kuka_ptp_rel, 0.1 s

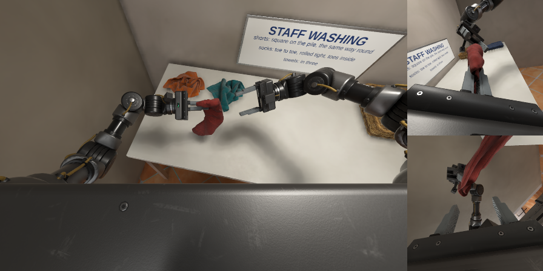R joints 65 47 -87 88 -31 52 170, 492 -142 342, -23 95 -21, -55 -31 -78, 69. L joints 30 17 -29 81 -64 21 172, 506 -9 312, 0 -100 0, -88 0 -48, 6. Torso joints 943. Base. Head 0 63. Camera 114 0 818, 45 0 -89, 0 -100 0

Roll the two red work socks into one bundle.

R: PTP_REL {A1 -4.50, A2 0.00, A3 5.59, A4 -0.03, A5 -0.75, A6 -0.81, A7 0.61}
R: GRIP(72.4)
L: GRIP(5.8)
